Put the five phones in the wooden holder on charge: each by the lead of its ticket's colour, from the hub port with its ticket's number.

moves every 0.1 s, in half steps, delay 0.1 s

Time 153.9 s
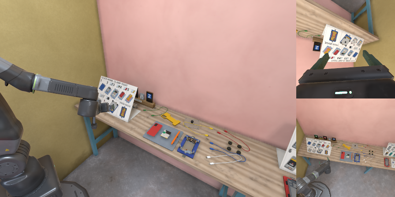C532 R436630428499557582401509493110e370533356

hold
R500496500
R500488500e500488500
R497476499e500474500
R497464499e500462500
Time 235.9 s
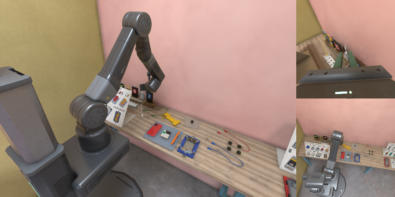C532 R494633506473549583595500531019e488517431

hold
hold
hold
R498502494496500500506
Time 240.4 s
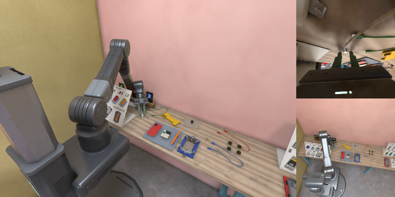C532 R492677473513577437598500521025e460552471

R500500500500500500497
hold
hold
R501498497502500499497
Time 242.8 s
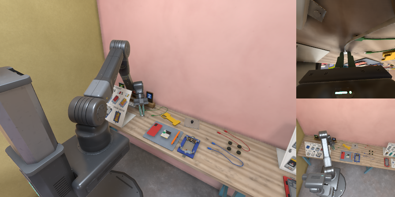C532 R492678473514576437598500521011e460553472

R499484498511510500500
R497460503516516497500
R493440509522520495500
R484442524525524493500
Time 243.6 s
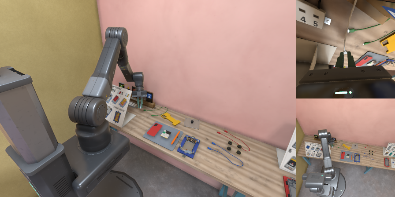C532 R487664482505590458600492495011e457534462

R456492580530524494500
R454492581530524494500
R454494581529524496500
R458500575530524498500
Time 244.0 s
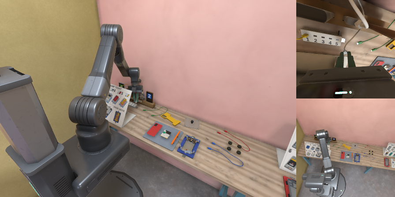C532 R477662500503597478596491474011e451531461

R462508569530524498500
R470520552527524497500
R479532537525524498500
R489532520519518498500
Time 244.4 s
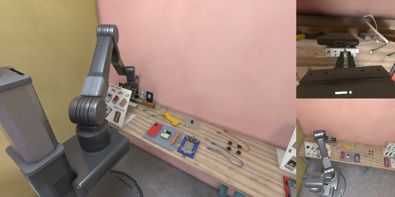C532 R469664515503600498589496455011e446533463

R495526509513510499500
R498514501506504499500
hold
hold
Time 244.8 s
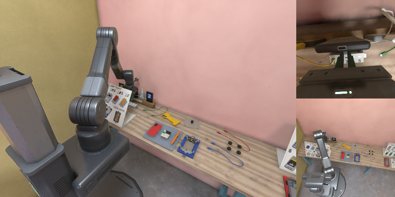C532 R467670518504600508585500447011e445535464

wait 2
R500498500
R500502500
R501508497
R501512497
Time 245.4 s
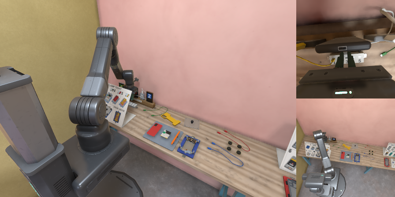C532 R467670518504600508585500447011e445536465

R502518499
R501518497
R499510494
R496500491
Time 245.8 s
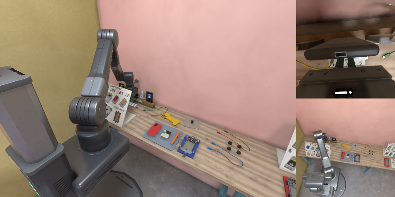C532 R467674518504600507585500447011e445538466

R493494488
R491490484
R491492480
R491494480
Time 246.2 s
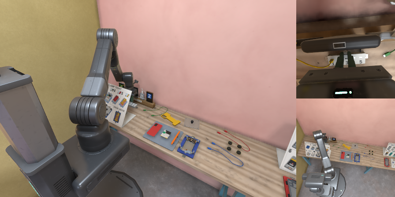C532 R466673517505600509585500447012e444537466

R493498483
R494498487
hold
hold
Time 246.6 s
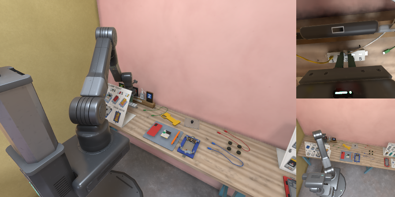C532 R465673515505599509585500447012e443535465

hold
hold
R500498496498500501490
R501496497
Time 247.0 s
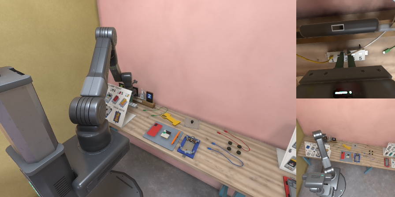C532 R465673515505600508585500447011e443535465

R501492497500500500500
R498488496504500498500
R495486489
R490488482502500499500
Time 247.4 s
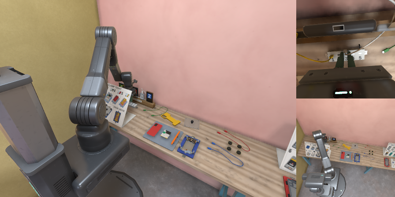C532 R464671514505599509585500447010e443534464

R491494484
R493498488
hold
hold
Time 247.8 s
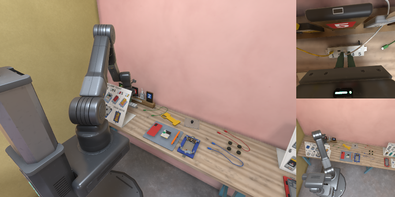C532 R463670512506599510585500447010e442532462

hold
hold
R501498497
R501498497501502497500
R501500497
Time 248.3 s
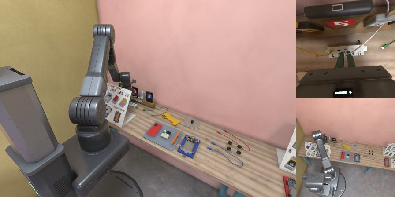C532 R463670511506599510584500446010e442532462

R501502497
R501506497
R501510497
R501512497
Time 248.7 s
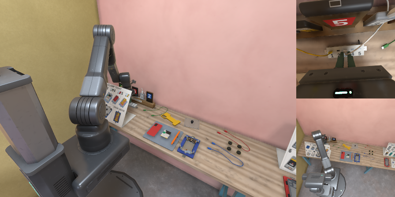C532 R463671511507599510584500446010e441533463

R502514499500500500500
R502512499
R502510499
hold
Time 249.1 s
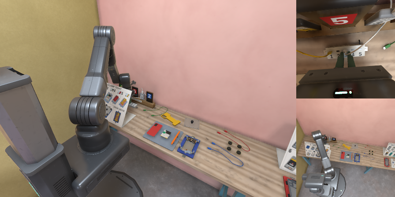C532 R463673511507599510584500446010e441534464

R502510499498500501500
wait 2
R502512499
R502514499
R502518499498500501500
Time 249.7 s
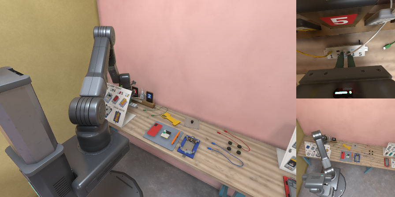C532 R463673511506599509584500446010e442534464

R502522499
R502526499
R502528499496500502500
hold
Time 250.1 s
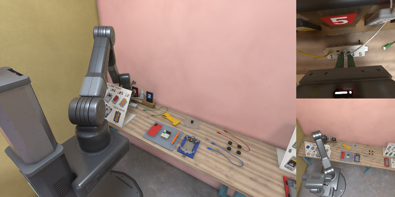C532 R463673511506599510584500446010e442534464

hold
R501520497498500501500
R501512497500500500500
R501502497
